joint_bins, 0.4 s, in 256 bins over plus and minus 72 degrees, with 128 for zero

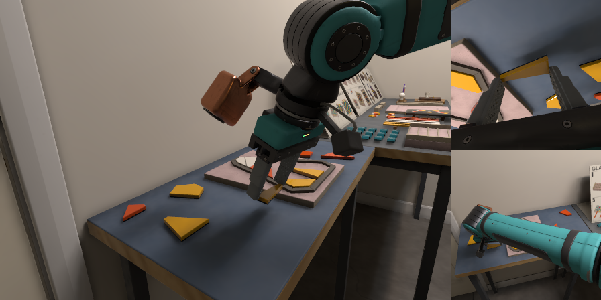R joints -57 5 99 -19 63 58, 494 546 55, 37 4 -93, -10 100 1, 60. Camera 229 828 229, 77 -57 -29, -61 -79 -4

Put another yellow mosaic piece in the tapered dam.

135 127 129 124 144 174 115
